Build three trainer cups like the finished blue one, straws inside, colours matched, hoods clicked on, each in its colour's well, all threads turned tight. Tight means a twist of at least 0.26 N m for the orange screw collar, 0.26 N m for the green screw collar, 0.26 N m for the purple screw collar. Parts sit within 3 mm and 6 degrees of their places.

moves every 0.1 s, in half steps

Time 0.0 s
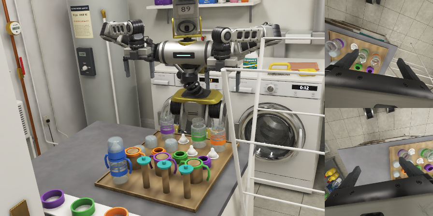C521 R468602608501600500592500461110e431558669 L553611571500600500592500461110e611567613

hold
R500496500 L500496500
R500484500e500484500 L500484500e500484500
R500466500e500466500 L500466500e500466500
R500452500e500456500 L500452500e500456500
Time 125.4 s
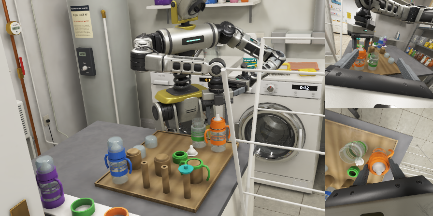C521 R544636546500600500600500491056e475573565 L554618586429501430430500571110e639611679

R498510499498598499500
R499508497500598500500
R499510497500598500500
R498510499498598499500
R498510499498598499500
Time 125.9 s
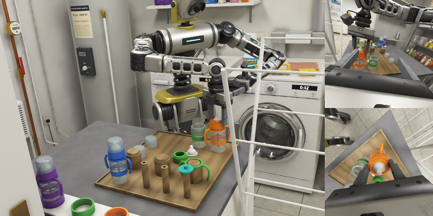C521 R544636546500600500556500417056e475574565 L554618586429501430430500571110e639611679

R498510499500598500500
R498508499500598500500
R498510499499596502500
R498510499499596502500
R497510501500598500500
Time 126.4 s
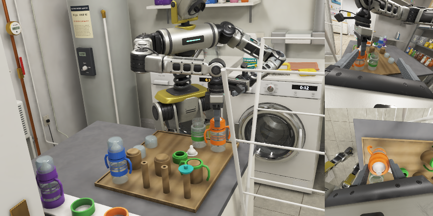C521 R544636545500600500471500404056e475574565 L554618586429501430430500571110e639611679

R497510501498598499500
R499510502499598502500
R500510500499598502500
R498510499500598500500
R497510501500598500500
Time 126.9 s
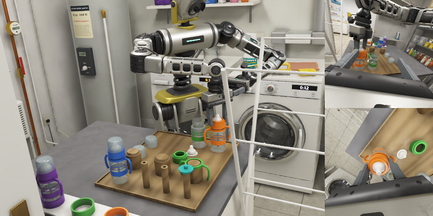C521 R544636545501600500407501463056e475575565 L554618586429501430430500571110e639611679

R499508502500598500500
R499508502499598502500
R500508500500598500500
R500510500500596500500
R500510500500596500500
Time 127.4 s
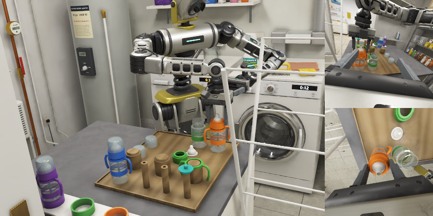C521 R544636545500600500413500548056e475576565 L554618586429501430430500571110e639611679

R500508500500598500500
R500508500500598500500
R500508500500598500500
R500508500500590500500
R500510500500572500500
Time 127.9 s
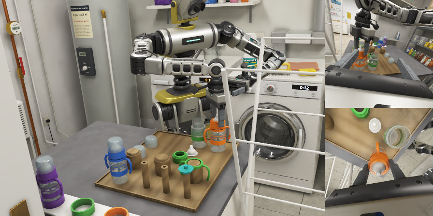C521 R544637545500600500478500598056e475577565 L554618586429501430430500571110e639611679

R500510500500550500513
hold
hold
R500498500500502500500
hold
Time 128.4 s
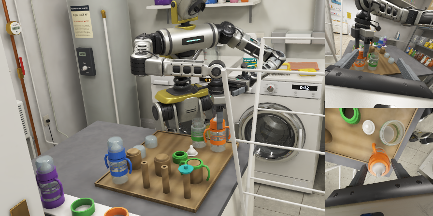C521 R544638545500600500494500600069e475577565 L554618585429501430430500571110e639611679

hold
hold
R497476501500496500500
R489454503500488500500
R459452510501462498500
R426466521500434500500
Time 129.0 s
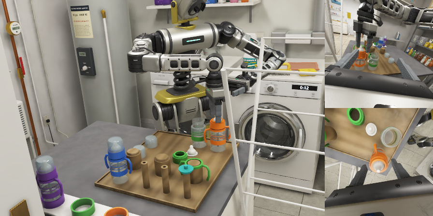C521 R540630546500600500481500598069e470574565 L554618585429501430430500571110e639611679

R406484525500416500500
R402496526500410500500
R401510528500408500500
R401520528500406500500
R399534527501406503500
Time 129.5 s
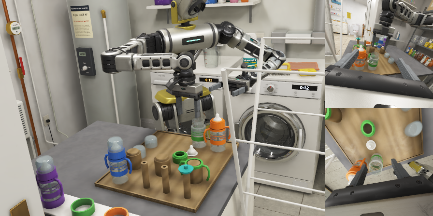C521 R514630553501600499415501553069e444574572 L554618585429501430430500571110e639611679

R401544528501406503500
R401552528502408501500
R401554528500408500500
R406552525500410500500
R413548523500418500500
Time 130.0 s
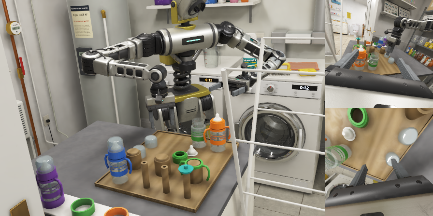C521 R488643561501600500404501471069e421577587 L554618585429501430430500571110e639611679

R431540519499434502500
R452526514499454502500
R477514507500476500500
R493504502
hold
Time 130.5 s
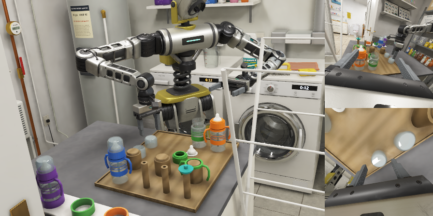C521 R477650564501600500421501438069e414576596 L554618585429501430430500571110e639611679

hold
R500500500
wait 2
R500518500
R500534500501500503500
R499542502
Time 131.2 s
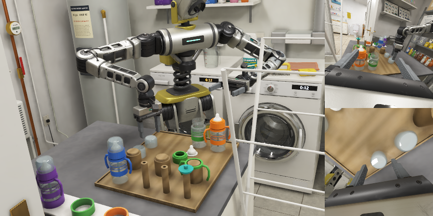C521 R477653564500600500421500439069e415577595 L554618585429501430430500571110e639611679

R499542502
R499538502
R500532500e510502488
R501520498
hold
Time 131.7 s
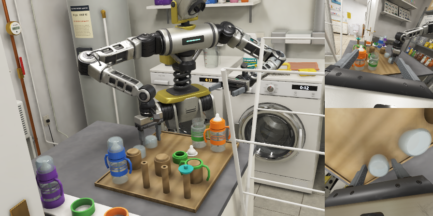C521 R477662564500600500421500439069e417579592 L554618585429501430430500571110e639611679

hold
R499500502500500500460
R499500502500500500460
R500500500500500500460
R500500500500500500490
R500500500500500500490
R500500500500500500490
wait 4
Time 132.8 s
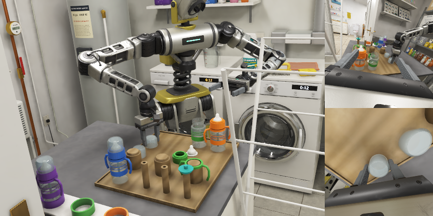C521 R477662564500600500421500439054e417579592 L554618585429501430430500571110e639611679

R507478498500496500500
R518454495500488500500
R546440487500476500500
R571436480500462500500
R585430476500454500500
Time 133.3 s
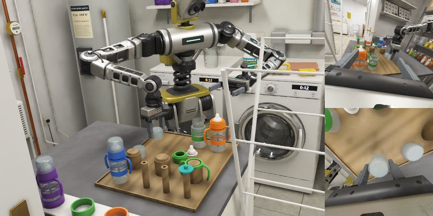C521 R486651562500600500433500426054e421578588 L554618585429501430430500571110e639611679

R589426475500452500500
R592426474500452500500
R592426474500452500500e578474445
R592426474500450500500
R592426474498450499500
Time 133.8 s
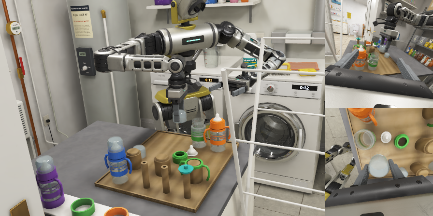C521 R510630555500600500473500404054e441572573 L554618585429501430430500571110e639611679

R596436473498448499500
R601448473500446500500
R601472473500446500500
R596494473501450498500
R575506479501460498500
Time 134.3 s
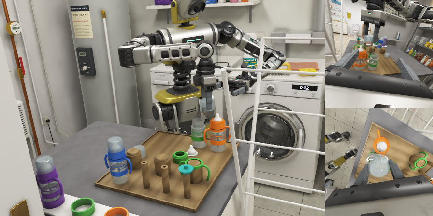C521 R537619548500600501521501402054e467568565 L554618585429501430430500571110e639611679

R552508487498472499500
R525504493498484499500
R508502496
hold
hold
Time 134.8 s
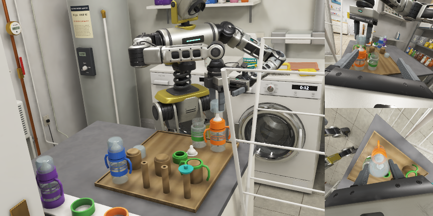C521 R544620546500600500535500406054e475569565 L554618585429501430430500571110e639611679

hold
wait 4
R500522500
R499544497500502500500
R499544497
R500530500
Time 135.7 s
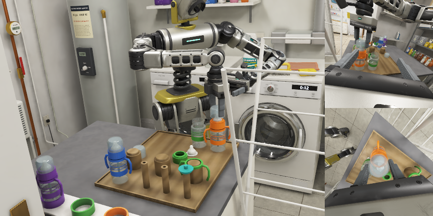C521 R544627545500600500534500406054e474572565 L554618585429501430430500571110e639611679

R500522500
R500518500
R500510500
hold
R500500500
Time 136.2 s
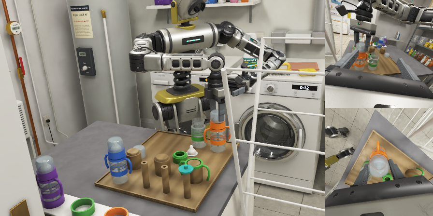C521 R544631546500600500534500406054e474574565 L554618585429501430430500571110e639611679

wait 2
R500502500
R500506500
R500512500
R500516500
R500520500
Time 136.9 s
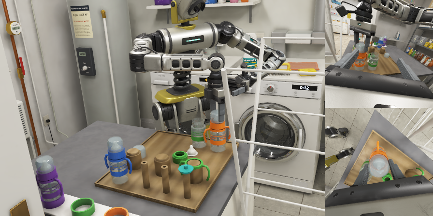C521 R544631546500600500534500406054e474574565 L554618586429501430430500571110e639611679

R500524500
hold
R500524500
hold
hold
R501508498
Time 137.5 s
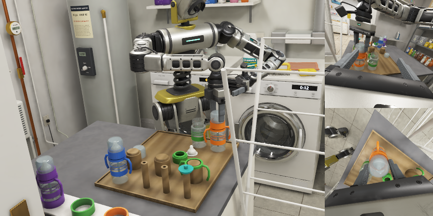C521 R544632545500600500534500406054e475574565 L553618586429501430430500571110e639611679

R500512500
hold
R499512502500500500518
R500512500500500500500
hold
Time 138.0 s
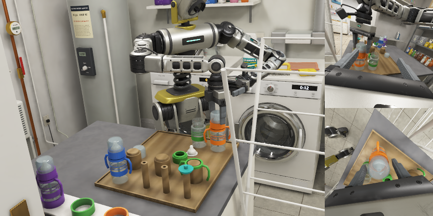C521 R544633545500600500534500406072e475575565 L554618585429501430430500571110e639611679

hold
hold
hold
R500512500
R499524502
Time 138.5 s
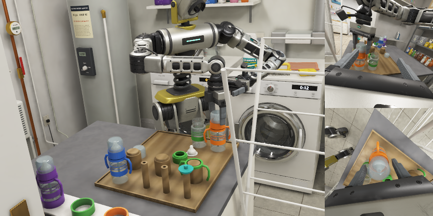C521 R544635546500600500534500406072e474575565 L554618585429501430430500571110e639611679

R500528500
R500524500
R500516500
hold
hold
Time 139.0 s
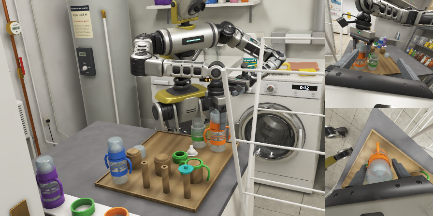C521 R544639546500600500534500406072e475578565 L554618585429501430430500571110e639611679

R500500500501500498460
R500500500501500498460
R500500500500500500460
R500500500500500500490
R500500500500500500490
R500500500500500500490
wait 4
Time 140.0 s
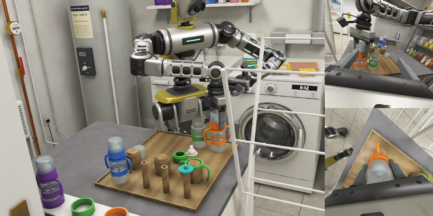C521 R544639546500600500534500406057e474578565 L554618585429501430430500571110e639611679

R501478503500498500500
R501452509500496500500
R507426523500488500500
R513412540500480500500
R516402549500476500500
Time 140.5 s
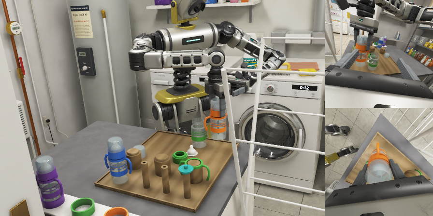C521 R545625550501600500542500409057e474571565 L554618585429501430430500571110e639611679

R517398553502474501500
R518398556501472503500
R518398556499472502500
R519398554500474500500e524438512
R518402556500472500500e522428517
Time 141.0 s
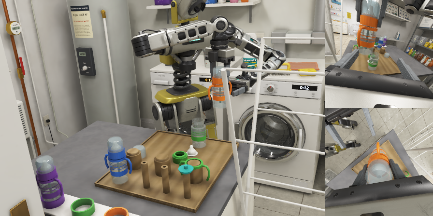C521 R550597565500600500563500422057e479557567 L554618585429501430430500571110e639611679

R524424572500464500500e525432520
R528454586502458501500e529444522
R528498586502458501500
R523536574500462500500
R516548549500474500500
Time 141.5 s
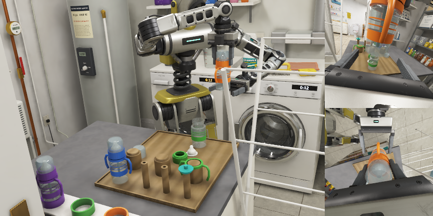C521 R556590586500600500586500450057e487547570 L554618585429501430430500571110e639611679

R508540528500486500500
R503522511
R501508503
hold
hold
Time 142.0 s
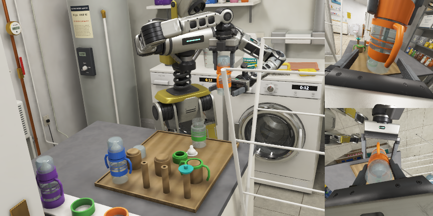C521 R558596589500600500589500455057e489550570 L554618585429501430430500571110e639611679

L500500500500500500460
L500500500500500500460
L500500500500500500460
L500500500500500500460
L500500500500500500460
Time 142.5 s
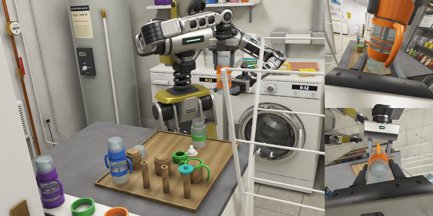C521 R558596589500600500589500455057e489550570 L554618585429501430430500571058e639611679

L500500500500500500490
L500500500500500500490
L500500500500500500490
hold
hold
R499498502502500501500
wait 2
R500500500500514500500
R500500500500532500500
R500498500502554501500 L500500500
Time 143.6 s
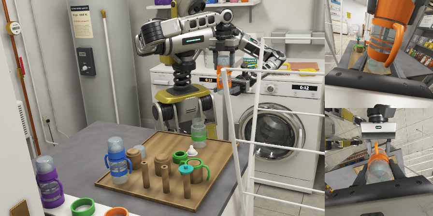C521 R558596589500600500581500441057e489549570 L554618585428501430430500572058e639611679

R500498500502568501500
R500498500500578500500
R499498502500580500500e496480507
R499498502500574500500
R500498500500564500500
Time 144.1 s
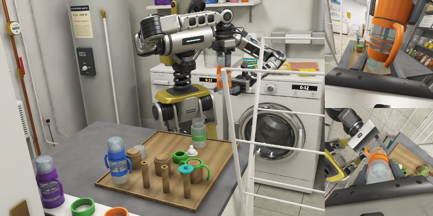C521 R558596589500600500525500403057e488545571 L554618586428501430430500572058e639611679

R500498500500552500500
R500498500502540501500
R500498500500536500500
R500498500500536500500
R500498500500534500500
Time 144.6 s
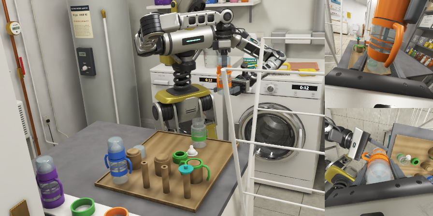C521 R558596589500600500487500401057e488543572 L554618585429501430430500571058e639611679

R500498500502534501500
R500498500500536500500
R499498502500536500500
R500498500500536500500
R500498500500536500500e496486505
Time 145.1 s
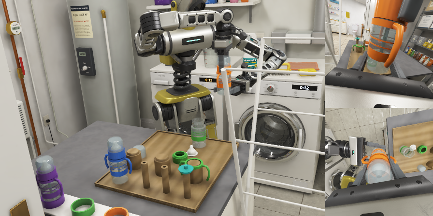C521 R558596590499600500457500410057e488542573 L553618586427501431431500573058e639610679

R501498498501538498500
R500500500500498500500 L500500500500500500500
hold
hold
hold
hold
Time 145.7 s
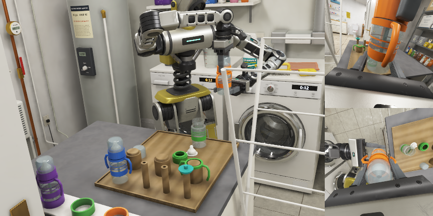C521 R558596589500600500454500411057e488541573 L553618586428501431431500572057e639610679

R500498500499506502500
R500498500499516502500
R500500500498524499500
R500500500498526499500
R500500500500520500500
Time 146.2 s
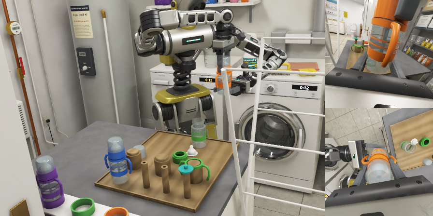C521 R558596590500600500444499417057e488540574 L553618586426501433433500574057e640609678

R501498498500514500500
hold
hold
R500500500500502500515
hold
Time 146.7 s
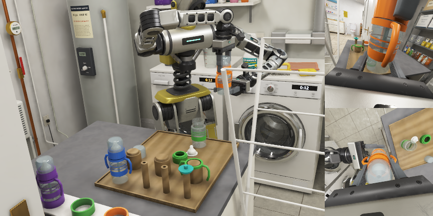C521 R558596590500600500441500419072e488540574 L554618586427501432432500573057e640609678

hold
hold
hold
hold
R502502501484514483500
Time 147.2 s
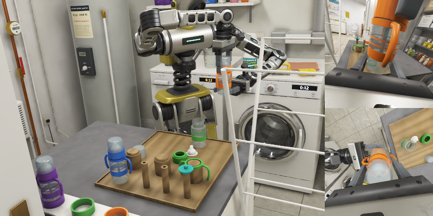C521 R558596589501600499439499421072e488540574 L553618586427501431431500573057e639610679

R505502497469528465500
R505498497455538455500
R506496495446544452500
R504494495441546454500
R499492496439544460500
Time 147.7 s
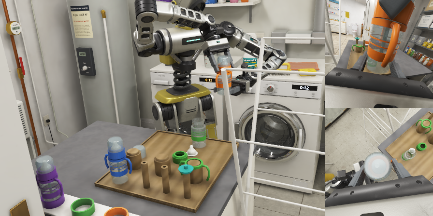C521 R559595588529581448414498449072e483528580 L553618586427501431431500573057e639610679

R497490495445538468500
R499490496455530476500
R499494497475518486500
R498498499491508495460
R498500499498502499460
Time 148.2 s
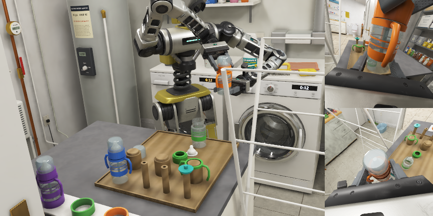C521 R558594588528559424406500466056e498522590 L553618586427501431431500573057e639610679

R500500500500500500460
R500500500499500502490
R500500500500500500490
R500500500500500500490
hold
hold
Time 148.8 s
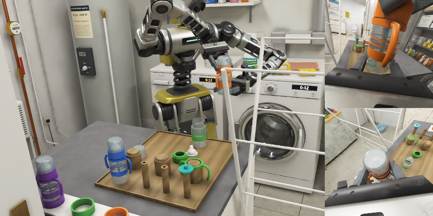C521 R558594588528559424406500466057e498522590 L553618586427501431431500573057e639610679

hold
hold
L500500500500500500540
L500500500500500500540
L500500500500500500540
L500500500500500500519
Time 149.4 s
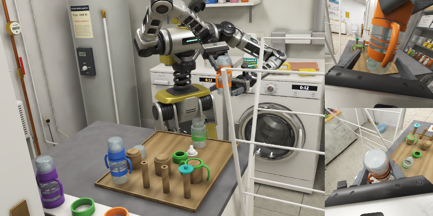C521 R558594588527559424406500466057e498522590 L553618586427501431431500573109e639610679

hold
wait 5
B500500501
B500500503
B500500504
B500500504
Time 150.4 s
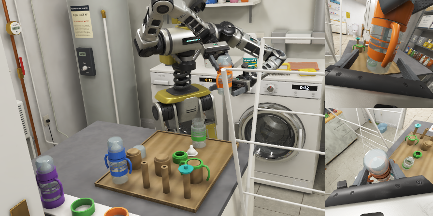C521 R559594588528559424406500465057e499522590 L554618586428501431431500572109e639610680

B500500504
B500500505
B500500505
B500500506
B500500507
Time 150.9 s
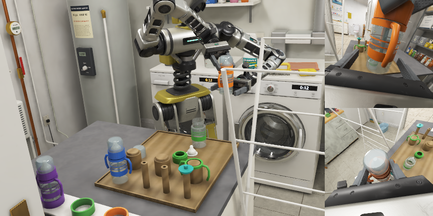C521 R561594589530559425407500464057e500522589 L556618587429501429429500571109e639610682

B500500507
B500500507
B500500508
B500500509
B500500509
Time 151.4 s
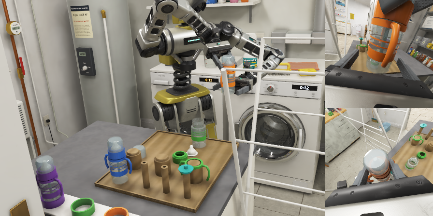C521 R563594590532559425408500461057e503522589 L559618588431501427427500569109e639610685

B500500508
B500500508
B500500509
B500500509
B500500509
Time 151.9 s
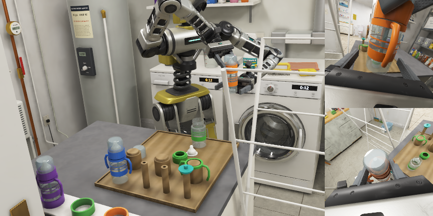C521 R566594592534559427409500458057e506522588 L561618589434501425425500566109e638610689

B500500509
B500500509
B500500508
B500500508
B500500508
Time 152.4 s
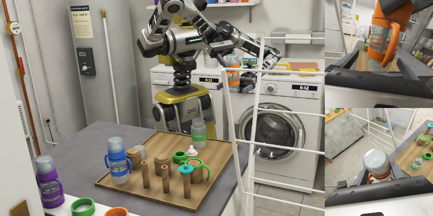C521 R569594593537559428411500455057e508522588 L564618590436501423423500564109e638610693

B500500507
B500500506
B500500506
B500500506
B500500505
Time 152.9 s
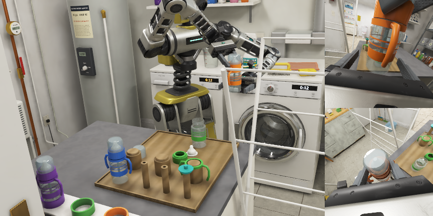C521 R571594594538559429412500453057e511522588 L566618592438501421421500562109e637610696

B500500504
B500500503
B500500503
hold
B500500502
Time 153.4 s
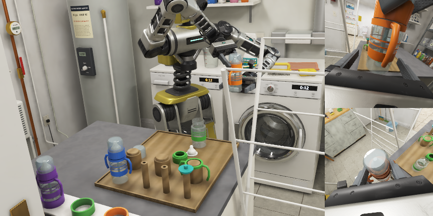C521 R571594595539559429412500452057e512522588 L567618592439501421421500561109e637610697

hold
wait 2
B500500501
B500500503
B500500504
B500500504
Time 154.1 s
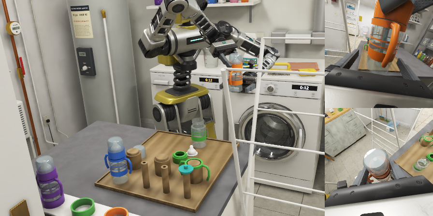C521 R572594595540559429413500451057e512522588 L568618592440501420420500560109e637610698

B500500504
B500500505
B500500506
B500500506
B500500507
